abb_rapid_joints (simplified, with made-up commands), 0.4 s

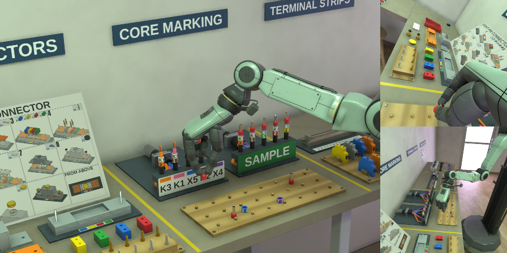R joints -21 19 86 22 -74 -31, 602 307 120, -5 4 -100, 60 80 1, 0, tips 19 44 148, 22 67 150, 8 52 83, -14 49 74. Torso joints 761. Base. Camera -478 1261 804, 71 -60 -37, -65 -76 -3
MoveAbsJ [-21.4,19.5,85.5,22.2,-74.4,-30.6], v10, fine, tool0;
g_MoveTo 0.0;
Set_thumb [19.3,43.9,148.1];
Set_index [21.8,66.5,150.0];
Set_middle [8.0,52.2,83.3];
Set_ring [-13.8,49.0,73.8];
Set_torso [761.2];
Set_base [0.0,0.0,0.0];

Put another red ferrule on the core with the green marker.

MoveAbsJ [-15.4,29.6,79.4,24.8,-80.8,-34.4], v300, fine, tool0;
Set_thumb [20.5,52.5,145.7];
Set_index [23.1,58.4,147.1];
Set_middle [8.1,52.1,77.6];
Set_ring [-13.8,50.2,69.4];
